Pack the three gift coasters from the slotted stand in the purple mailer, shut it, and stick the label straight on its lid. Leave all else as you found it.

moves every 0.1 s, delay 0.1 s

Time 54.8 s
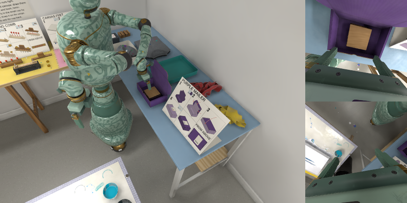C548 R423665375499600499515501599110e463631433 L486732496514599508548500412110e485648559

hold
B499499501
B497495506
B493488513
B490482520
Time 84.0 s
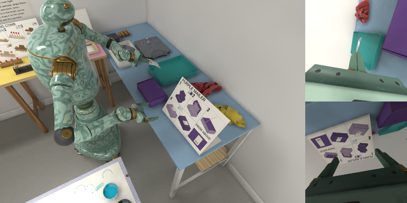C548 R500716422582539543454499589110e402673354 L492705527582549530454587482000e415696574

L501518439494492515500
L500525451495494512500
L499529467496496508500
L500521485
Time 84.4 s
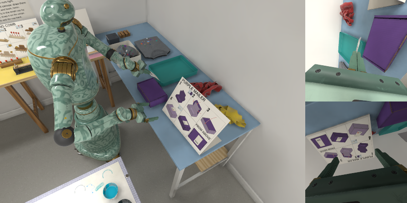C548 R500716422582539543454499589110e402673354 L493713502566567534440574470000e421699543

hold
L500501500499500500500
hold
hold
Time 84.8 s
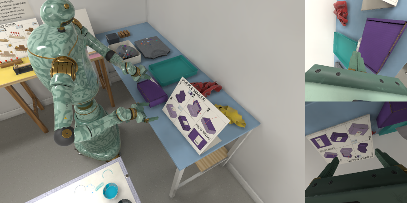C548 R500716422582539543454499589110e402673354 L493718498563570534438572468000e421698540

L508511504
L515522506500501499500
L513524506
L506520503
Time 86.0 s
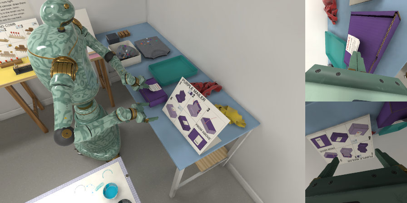C548 R500716422582539543454499589110e402673354 L490741496564569533439572468000e418701541

L497508499
hold
hold
hold
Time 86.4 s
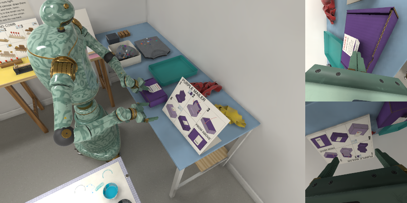C548 R500716422582539543454499589110e402673354 L489744496565568533440573468000e417702541

L500500500500500500500
hold
hold
hold
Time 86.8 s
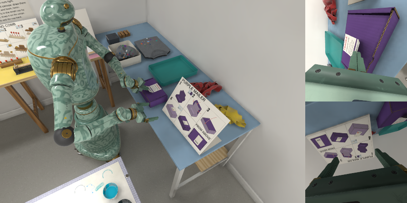C548 R500716422582539543454499589110e402673354 L489744496566567534441574468000e417702541

L500500500500500500500
hold
hold
hold
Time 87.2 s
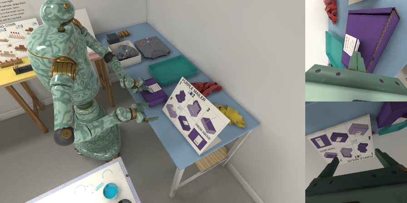C548 R500716422582539543454499589110e402673354 L489744496567566534442575469000e417702541

L500500500500500500500
hold
hold
hold
L500500500500500500514
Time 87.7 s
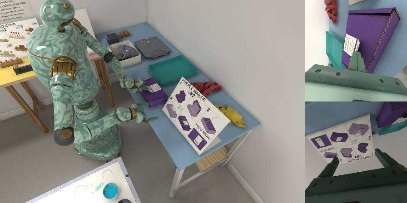C548 R500716422582539543454499589110e402673354 L489744496567566534442575469000e417702540

hold
hold
hold
L499499500499500501500
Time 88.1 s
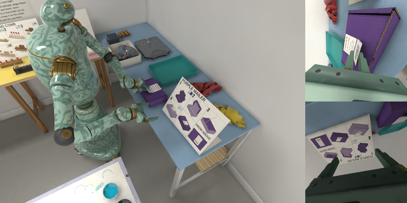C548 R500716422582539543454499589110e402673354 L489744496567566534442575469014e417702540

L493500497499500504500
L486501493499500505500
L480497490
L479491490
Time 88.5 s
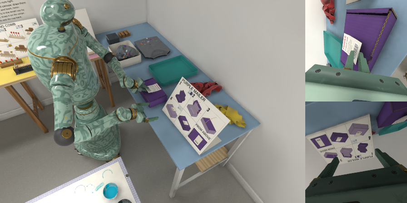C548 R500716422582539543454499589110e402673354 L487744495564569534439572468014e416703540

L491485496499500501500
L508481504498500503500
L525480514498500504500
L536483519498500504500
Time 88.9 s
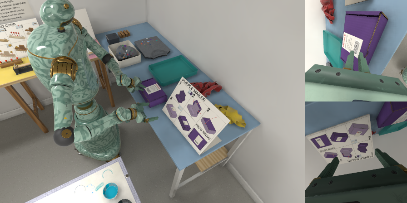C548 R500716422582539543454499589110e402673354 L483738493562571532437570467014e414704539

L542491523
L544499524499500501500
L541511523
L536520520
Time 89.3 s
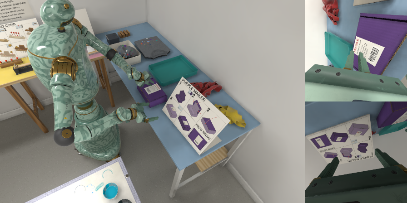C548 R500716422582539543454499589110e402673354 L500735501559574531434567466014e423696543

L524527513
L513528507
L504519502
hold
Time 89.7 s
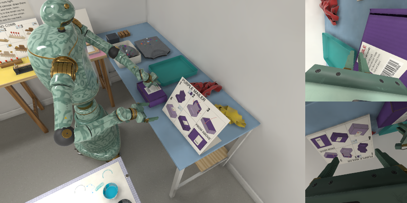C548 R500716422582539543454499589110e402673354 L511745507559574531434567466014e427690541

L499505500
L499504500
L497496499
L493487497
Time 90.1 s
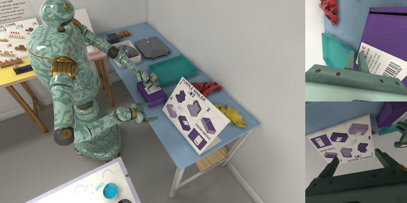C548 R500716422582539543454499589110e402673354 L511745507560574531435568466013e427690540

L484487492
L476495488
L480508489
L489518494
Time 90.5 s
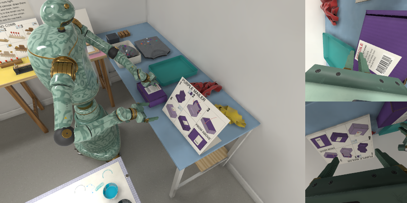C548 R500716422582539543454499589110e402673354 L506742504560574530434567466014e425693543

L496516499
hold
L499505500
L499504500
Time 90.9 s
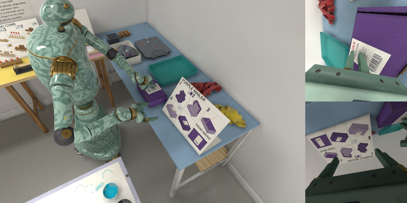C548 R500716422582539543454499589110e402673354 L503746503560574531435568466013e424695542

L497496499
L493487497
L484487492
L476494488
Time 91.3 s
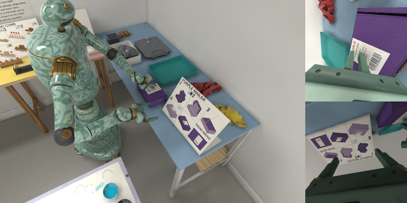C548 R500716422582539543454499589110e402673354 L502744502560574531434567466014e424696542

L480508490
L490518495
L497516499
hold
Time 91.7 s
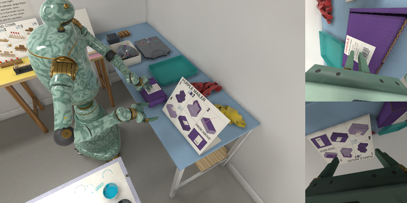C548 R500716422582539543454499589110e402673354 L495745499560574531434567466014e420699542

hold
hold
L497495498
L494486497500500501540
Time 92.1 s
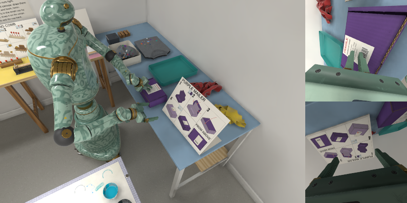C548 R500716422582539543454499589110e402673354 L494746499560574531435568466013e420699541

L492478496500500500540
L489474495500500500540
L486468493500500500540
L483462491500500500540
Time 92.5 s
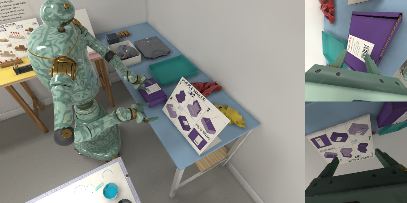C548 R500716422582539543454499589110e402673354 L491737497560574531434567466069e419700541

L481458490500499500527
L481458490
L484465492
L489473494501500500500
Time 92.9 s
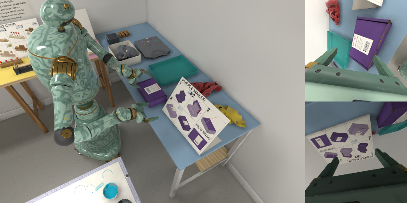C548 R500716422582539543454499589110e402673354 L483720493560574530434567465110e416703536

L494485497
hold
L499499500
hold
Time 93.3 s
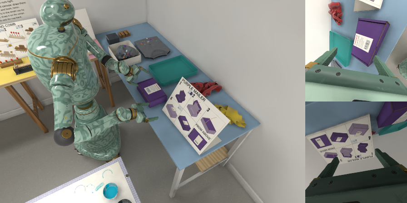C548 R500716422582539543454499589110e402673354 L481715492560574531434567466110e414704532

hold
hold
hold
hold
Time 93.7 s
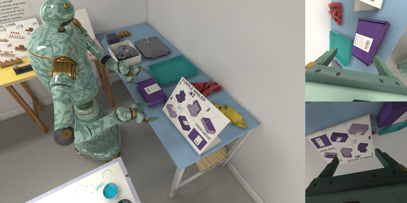C548 R500716422582539543454499589110e402673354 L481715492560574531434567466110e414704531

hold
hold
hold
hold
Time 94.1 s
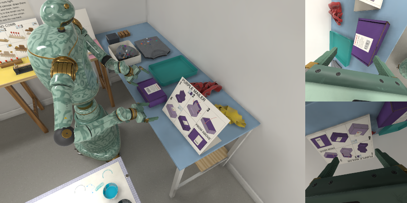C548 R500716422582539543454499589110e402673354 L481715492560574531434567466110e414704531

done
